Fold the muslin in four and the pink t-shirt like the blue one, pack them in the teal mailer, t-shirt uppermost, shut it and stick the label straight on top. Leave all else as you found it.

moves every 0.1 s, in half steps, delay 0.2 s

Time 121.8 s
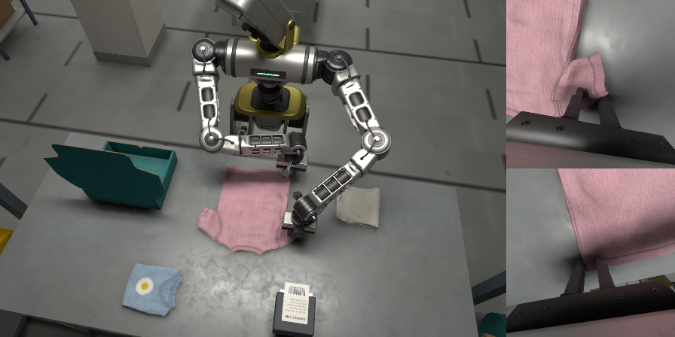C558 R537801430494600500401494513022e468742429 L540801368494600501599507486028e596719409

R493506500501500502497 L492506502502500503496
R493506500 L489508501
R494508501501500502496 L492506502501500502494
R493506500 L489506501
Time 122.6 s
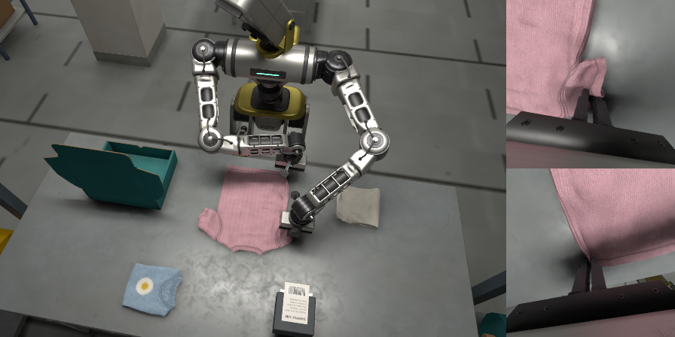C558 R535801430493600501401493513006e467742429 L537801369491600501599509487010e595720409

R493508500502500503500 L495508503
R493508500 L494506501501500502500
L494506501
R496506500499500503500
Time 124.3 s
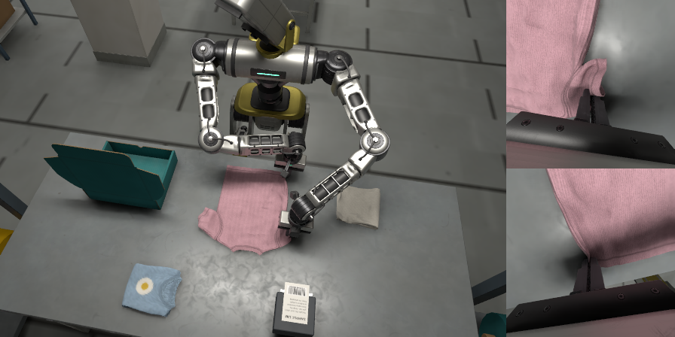C558 R534801430490600501401490513003e467742429 L536801369489599501598511486005e595720409

R496496500501502497500 L496490500500500496500
R496492500500502496500 L496484500500502496500
R496488500499500494500 L492478502500500496500
R496486500498500492500 L488476502500500496500
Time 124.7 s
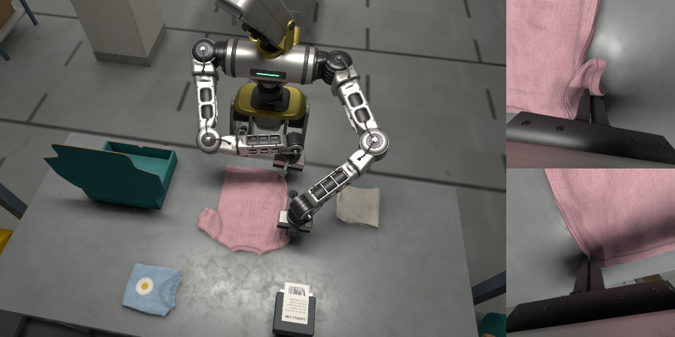C558 R533800430493600502401492514003e466742429 L535799369491600501599509486004e595720409

R494486501500500491500 L485474502499500494500
R494486501500500491500 L483472503499500494500
R492484502500500491500 L481474504499500494500
R491486500499500489500 L479474503500500493500
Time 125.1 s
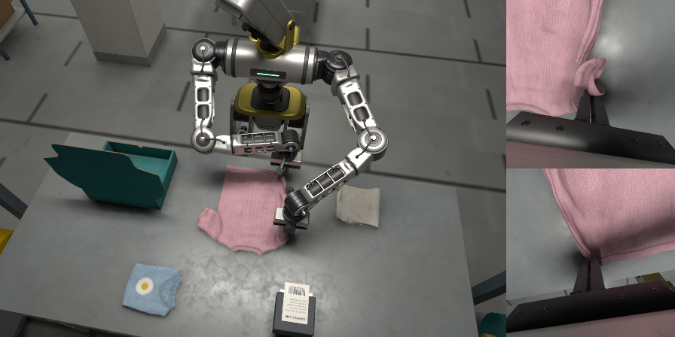C558 R532797431499600501401499514003e460742429 L532793370496600501599505486004e592716407

R489488501499500489500 L476474502500500493500
R488488502498500488500 L471476502500500491500
R485488502498500488500 L468476504498500492500
R485488502499500487500 L465476506498500492500
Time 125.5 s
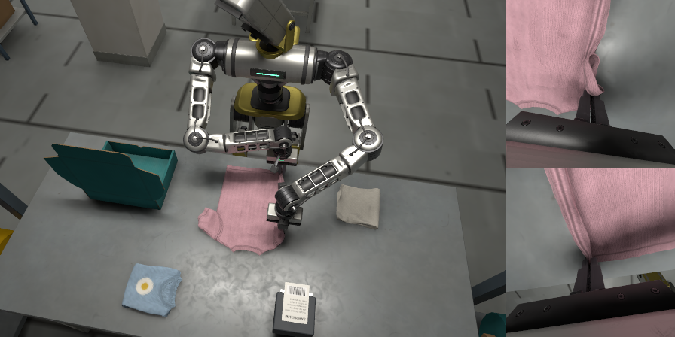C558 R530793431508600499401508514003e453742429 L527787370501600501599499486004e586713406

R485490502498500485500 L465482506500500491500
R483494503498500485500 L464490505499500489500
R483498503499500487500 L464498505500500491500
R485502502498500488500 L465506504498500492500
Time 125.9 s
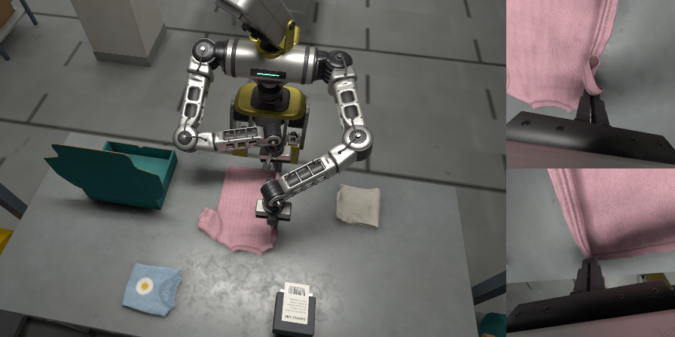C558 R526791431518598498403518514003e444743431 L519783372508600499599492486004e577711404

R486508503497500486500 L466514505498500492500
R486510503498500485500 L466520505498500492500e451506503
R487510501499500487500 L468522504499500494500e451510503
R488510500498500488500 L472520504499500494500e455512505
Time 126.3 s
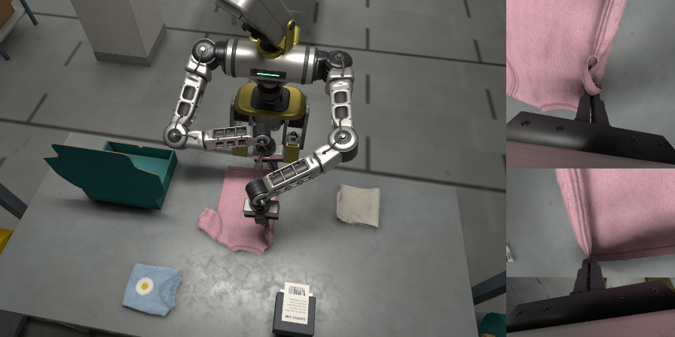C558 R523792432528596496405529514003e435745436 L512786373514599498598486486004e566713404

R489510501498500488500 L475520505499500494500e460512507
R489510504499500489500 L477520504
R490512503500500491500 L479522503501500497500
R493510500498500492500 L482522501501500497500
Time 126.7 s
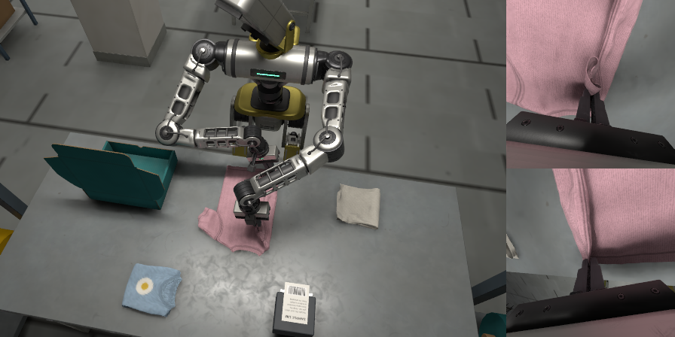C558 R521794432536593495408536513003e430746439 L506790374518598498597482487004e559714405

R494512501500500491500 L483524503
R494512501500500491500 L488522502498500497500
R496508500499500494500 L494512501
hold
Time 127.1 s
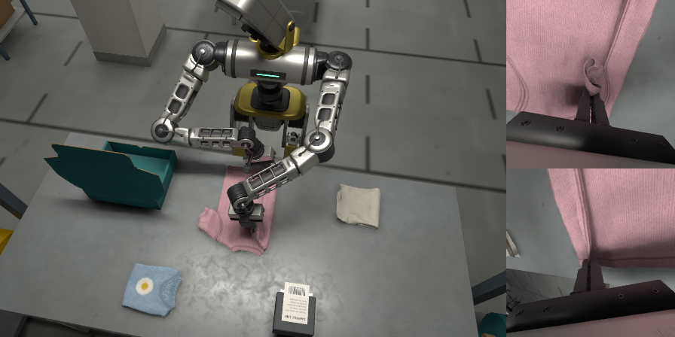C558 R519797432543590494411543513003e424748444 L502795374520598498597480487004e552719408

L500500500
hold
L497500499
R502500499 L495502499501502502500
L490502499500502504500
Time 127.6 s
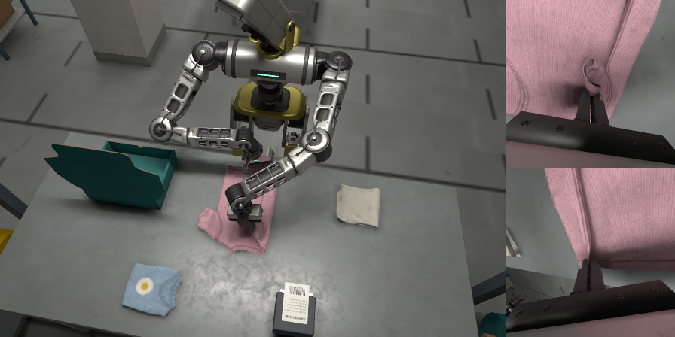C558 R519797432544590494411544513003e423748445 L502796374521598497597479487004e551719408

L488502500501500506500
R500500500499500503510 L489502501501500506505
R498500501500500509507 L491500500500500504500
R498500501502500515503e520490479 L493500500500500504508
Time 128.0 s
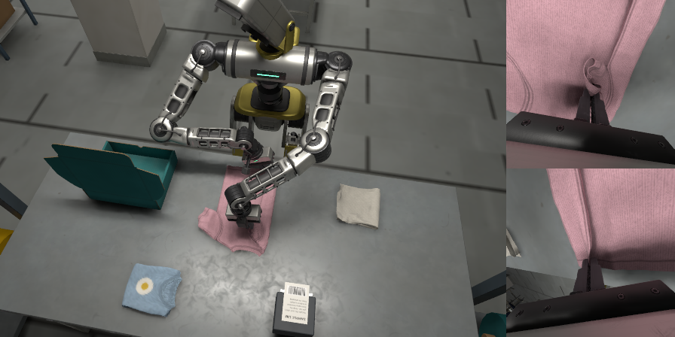C558 R519797432543590494411544513005e424748444 L500796374517598498597482486005e551720408

R498502501503500517500 L494498501501500506500
R497502499503500517508 L494498501501500506509
R496502500504500519500 L496498500501500506500
R496500500502500520500 L496498500501500506500
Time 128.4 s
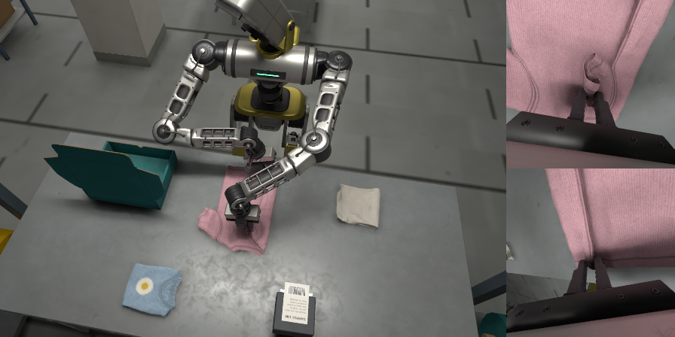C558 R519798433534594495407534513024e429747440 L498796374514599498598486486026e551720408

R494500501501500518500 L498496501501500506500
R489500501503500517500 L497494502500500504500
R485502502503500517500 L496492500500500504500
R480502502503500517503 L496490500500500504503
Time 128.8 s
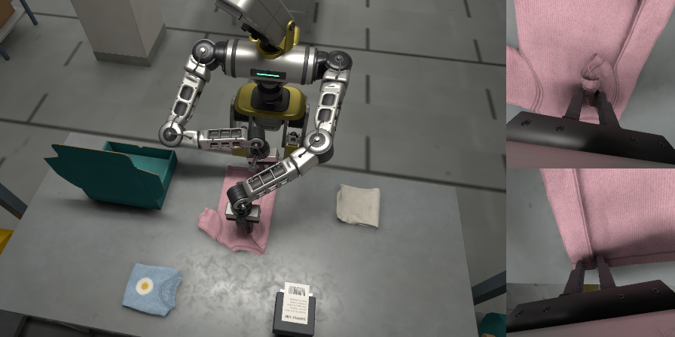C558 R517798433520598497403521514024e434745436 L498795374509600499599491486026e554720407

R479502503502500515500 L497488499500500504500
R477502504502500515500 L497486499500500504504
R477502504503500517500 L497486499500500504500
R477500504502500515500 L498488501501500506505
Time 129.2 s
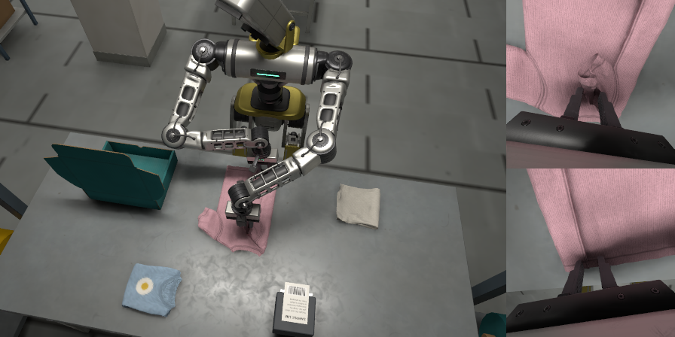C558 R514798433510599498401510514027e436744435 L497793374506600499599494486029e555719407

R479492503502500508500 L501488502501500506500
R480484502502500503500 L503486501502500508504
R482470501e484478493 L506482499500500509500
R483458498500500500503 L511482499500500509505
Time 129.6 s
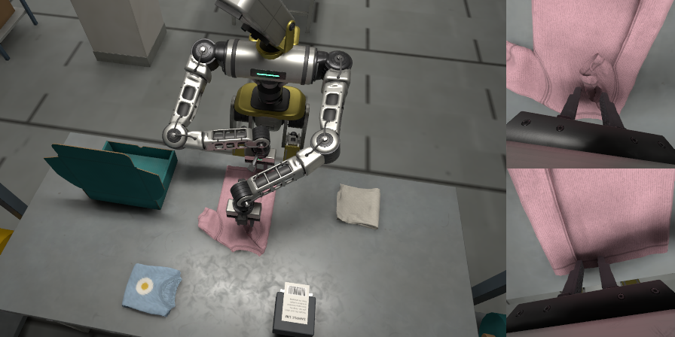C558 R508797434500600500401500514027e436742434 L497790374502600500599498486039e559717406

R483446498 L512482498501500511500
R483446498 L512484498503500510500
R488466500 L509490500
L504496500
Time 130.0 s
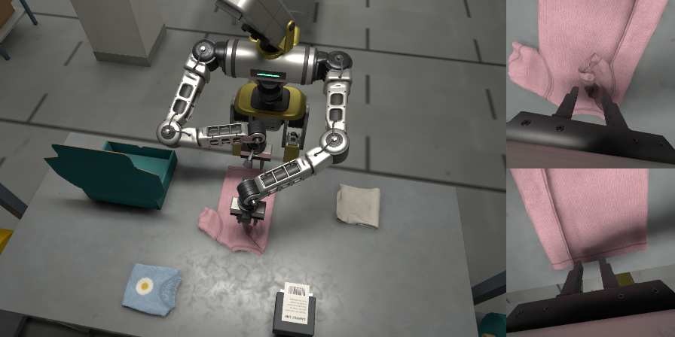C558 R504787434500600500401500514030e432737432 L499786374494600501599506486044e566716405

hold
hold
hold
hold
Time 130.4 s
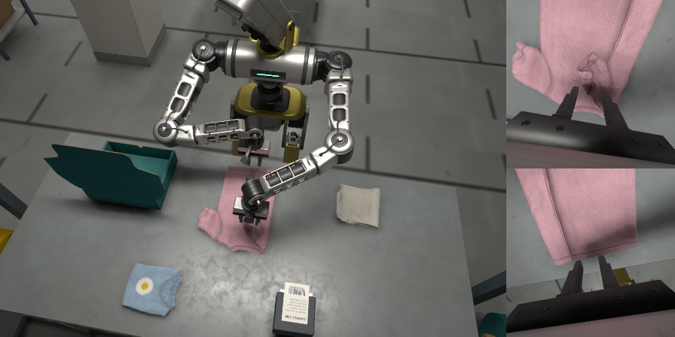C558 R503785434500600500401500514030e431736432 L500785374493600501599507486044e567716405

L506522506500500504497e514506501
L513542511500500509495e526518501
L513548511500498509500e527524503
L506540510500498509497
L502528508500500509500
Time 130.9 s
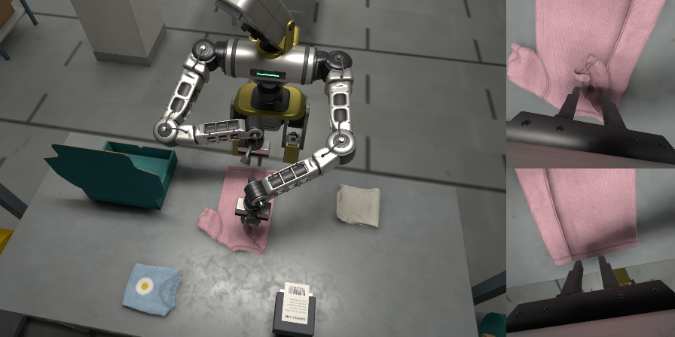C558 R503785434500600500401500514030e432736432 L501791375489599502598511486039e571719405

L500518507500500509500
L494512506502500508500
L485506506501500506500
L476502507501500506500
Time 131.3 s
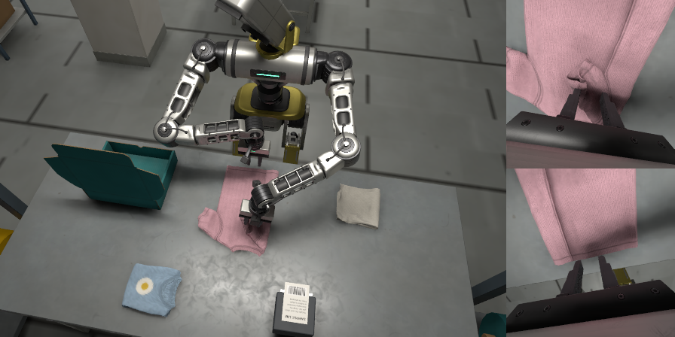C558 R503785434500600500401500514030e432736432 L502797377483598502598517487036e574722406

L467500507501500506500
L465500506501500506500
L465500506501500506500
L467500507500500504500
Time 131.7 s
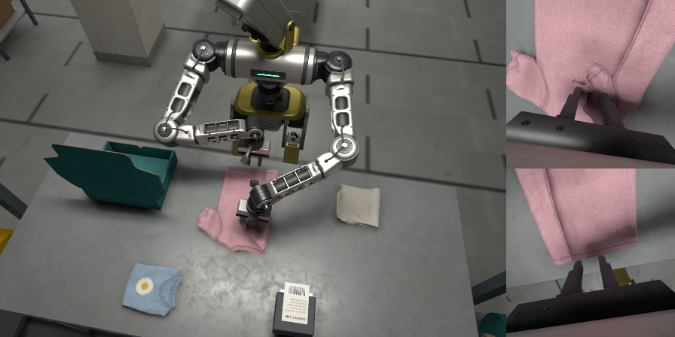C558 R503785434500600500401500514030e432736432 L496797378478598503597522487036e571724406

L467500507500500504500
L466500508
L468500504499500503500
L472498504499500503500
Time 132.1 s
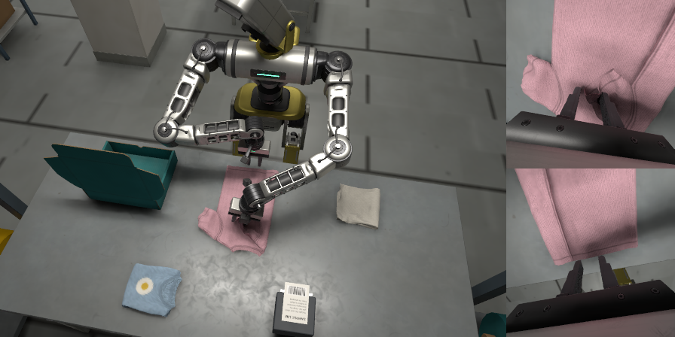C558 R503785434500600500401500514030e432736432 L490797380475597504596525487036e567725406

L481498504
L491492505499500498500e493490500
L500482504499500494497e495476496
L501464506500500491500
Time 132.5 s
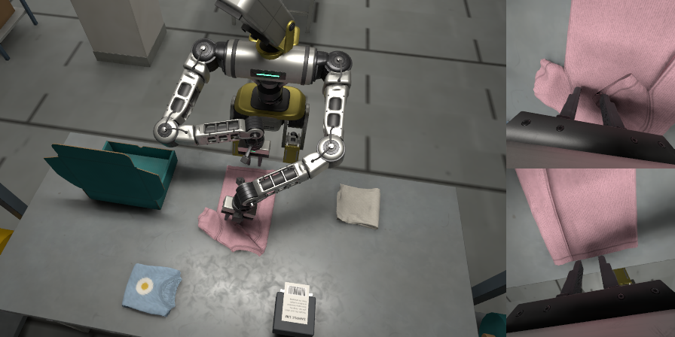C558 R503785434500600500401500514030e432736432 L484797381473596503595527487036e562726407

L502452508500500491500
L502442508500500491500
L505440509500500491500
L501460506
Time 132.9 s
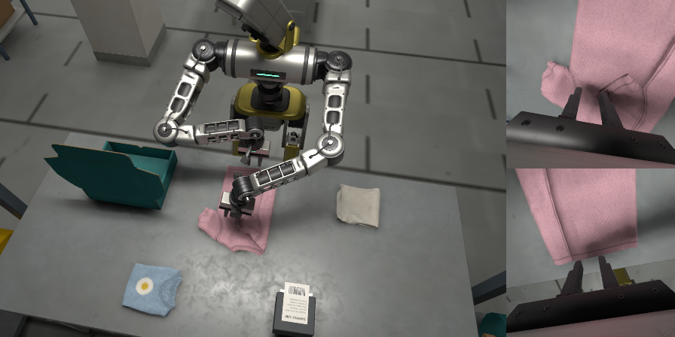C558 R503785434500600500401500514030e432736432 L484790382479598503597522487033e561720406

L501486502
hold
hold
R464490502498500501500 L522494510498500497500
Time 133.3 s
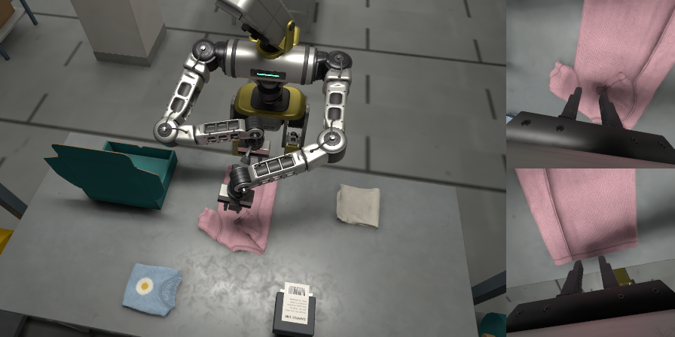C558 R503785434500600500401500514030e432736432 L484782383482598502597518487033e561715405

R429482504494500501500 L543490519496500493500
R415480505494500501500 L550488522495500491500
R419482503494500501503 L543488524496500493500
R425484497494500501500 L540490526496500493500e533476497
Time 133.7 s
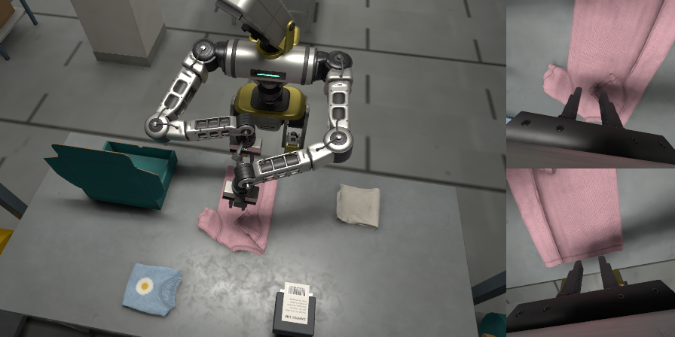C558 R491782434500600497401500514030e420733438 L491780387486599500598513486033e568713404

R430486494494500501500e435468551 L535492526496500493497
R435488491494500501500 L529494530498500492500
R440490488494500501500 L524494530497500490500
R448494486494500501500 L522498531495500491500
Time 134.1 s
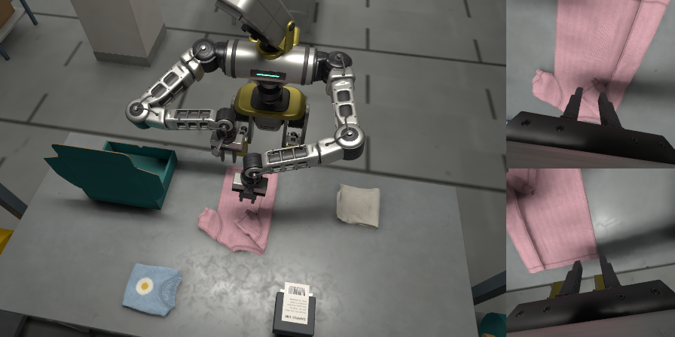C558 R478779433499600493401500514033e408728446 L498778392490600497599509486030e573709404

R455494482494500501503 L518496531496500493500
R465496479494500501500 L514498533496500493500
R472498475494502501500 L511500535496500493500
R480500470494502501500 L504500539497500495500
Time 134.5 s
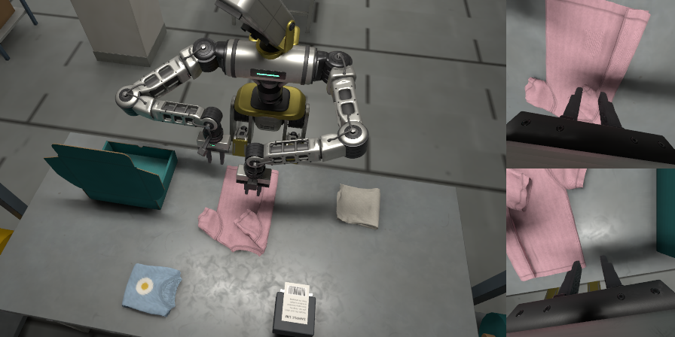C558 R466777429499599488401500514036e398723458 L503777399497600493599502486030e575706404

R484502463494500501500 L498502540498500497500
R487504452493500500500 L489504545
R486506443493500500500 L481506548499500498500
R485508437493500500500 L473508550
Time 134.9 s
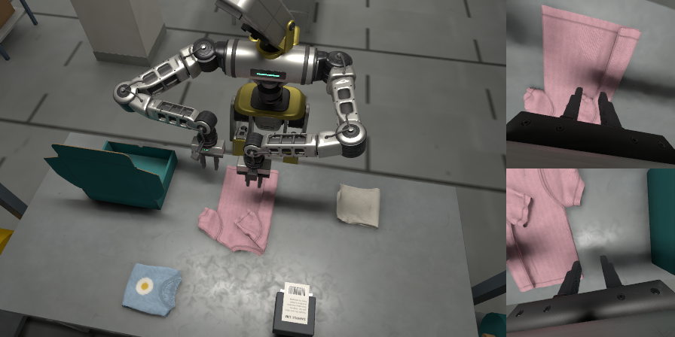C558 R463777423498599484401500514036e397722459 L503777407500600492599499486030e573706404

R486510432493500500503 L471510551499500498500
R486512432493500500500 L469512550499500498500
R487512434493500500500e509498483 L467512547497500499500
R488512438493500500500 L468514541497500499500
